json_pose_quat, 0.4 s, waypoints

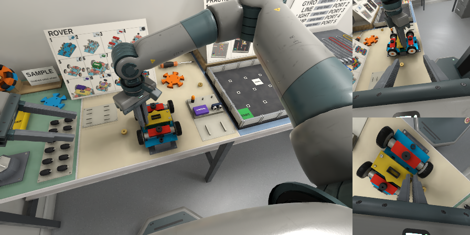R 502 1 84, 0 0 -100, -50 87 0, 8. L 462 200 196, 0 -82 -57, -100 0 0, 70. Base. Camera 126 -18 589, 57 -17 -80, -27 -96 0
{"right": {"position": [0.502, 0.001, 0.084], "rotation": [0.001, 0.256, -0.967, -0.002], "gripper": 0.008}, "left": {"position": [0.462, 0.200, 0.196], "rotation": [0.328, 0.626, -0.628, 0.326], "gripper": 0.070}, "base": [0.000, 0.000, 0.000]}

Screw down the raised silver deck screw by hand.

{"right": {"position": [0.503, -0.001, 0.085], "rotation": [-0.001, -0.268, -0.963, -0.003], "gripper": 0.005}, "left": {"position": [0.463, 0.200, 0.196], "rotation": [0.327, 0.626, -0.628, 0.326]}}
